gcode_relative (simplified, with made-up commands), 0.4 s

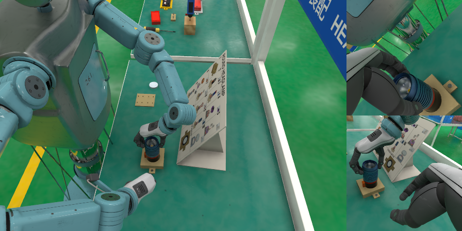R 301 -308 183, -27 40 -88, 83 56 0, 12, tips 16 28 124, 15 66 125, 6 43 74. L 321 -103 108, 0 0 -100, 100 -5 0, 50, tips 16 -13 124, 24 -78 125, 6 -79 125. Base. Camera 414 -670 904, -2 67 -75, 100 4 1

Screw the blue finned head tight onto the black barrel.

T1 G91 G1 X0.0 Y0.0 Z0.0 A0.0 B0.0 C0.0 S11.6
T2 G91 G1 X-0.1 Y0.3 Z-0.3 A0.0 B-0.2 C20.6 S59.1
T2 M100 (thumb) 0.5 4.9 0.0
T2 M100 (index) 0.2 -4.5 0.0
T2 M100 (middle) 0.0 -4.4 0.1
